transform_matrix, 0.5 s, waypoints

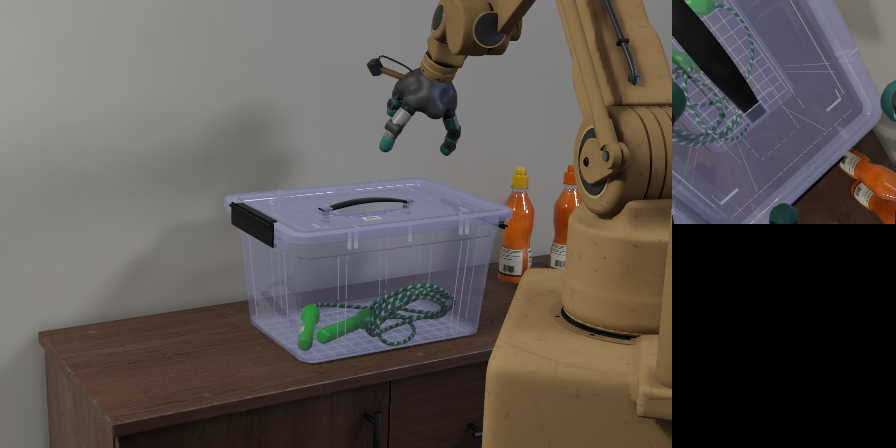R 414 -615 352, 39 -28 -88, -35 -93 14, 117, tips 0 -69 119, 60 34 120, -60 35 119. Camera 47 1165 650, 26 -93 -25, -96 -27 2
matrix: 0.851 -0.347 0.393 0.414 -0.251 -0.928 -0.276 -0.615 0.461 0.136 -0.877 0.352; gripper: 0.117; thumb: 0.000 -0.069 0.119; index: 0.060 0.034 0.120; middle: -0.060 0.035 0.119

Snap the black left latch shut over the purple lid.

matrix: 0.609 -0.208 0.765 0.295 -0.363 -0.931 0.036 -0.718 0.705 -0.299 -0.643 0.312; index: 0.059 0.034 0.120
